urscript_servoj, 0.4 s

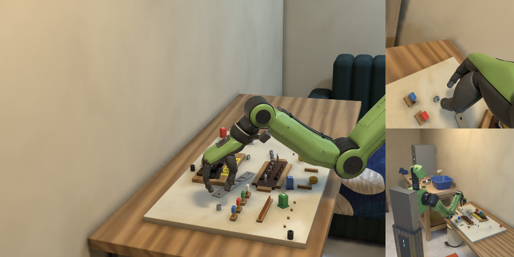R joints 37 3 92 -91 4, 647 -186 904, 2 0 -100, 100 -9 2, 14, tips 15 26 124, 15 68 126, 6 43 75, -10 40 66. Torso joints 645. Base. Camera 892 950 1491, -15 -93 -34, -98 18 -5
servoj([0.6490, 0.0586, 1.5992, -1.5824, 0.0734])
rq_move(217)
set_thumb([0.015, 0.026, 0.124])
set_index([0.015, 0.068, 0.126])
set_middle([0.006, 0.043, 0.075])
set_ring([-0.010, 0.040, 0.066])
set_torso([0.645])
set_base([0.000, 0.000, 0.0000])

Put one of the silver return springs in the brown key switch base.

servoj([0.5962, 0.0575, 1.5254, -1.4729, 0.0777])
set_base([0.000, 0.000, -0.0003])
